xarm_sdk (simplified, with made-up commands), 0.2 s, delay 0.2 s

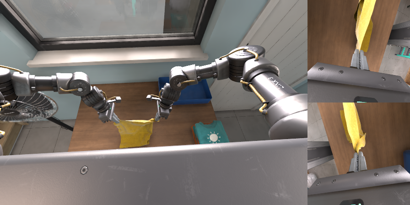R 376 -37 184, -23 30 -92, 97 1 -24, 2. L 374 192 184, -23 -31 -92, -97 0 24, 2. Base. Camera 115 -3 855, 48 -3 -88, -6 -100 0
right.set_servo_cartesian([376.1, -37.1, 183.7, -165.3, -17.2, 86.1])
right.set_gripper_position(17)
left.set_servo_cartesian([374.1, 191.8, 183.6, 165.3, -17.4, -85.4])
left.set_gripper_position(16)
base.move(0.0, 0.0, 0.0)

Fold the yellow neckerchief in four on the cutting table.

right.set_servo_cartesian([422.6, -36.5, 138.3, -173.4, -16.2, 88.6])
right.set_gripper_position(39)
left.set_servo_cartesian([420.9, 191.7, 138.9, 173.5, -17.7, -87.9])
left.set_gripper_position(42)
